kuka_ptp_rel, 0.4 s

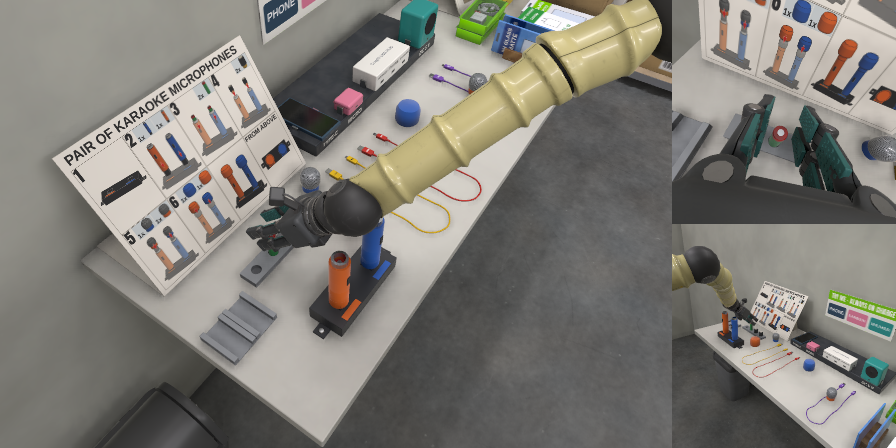R joints 111 7 49 88 55 36 92, 923 147 80, 69 24 -69, 32 -95 -1, 34. Torso joints 639. Base. Camera 426 439 815, 45 -42 -79, -67 -74 1

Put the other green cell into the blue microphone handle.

PTP_REL {A1 -0.05, A2 -0.11, A3 -0.01, A4 0.11, A5 -0.60, A6 0.42, A7 0.35}
GRIP(1.7)
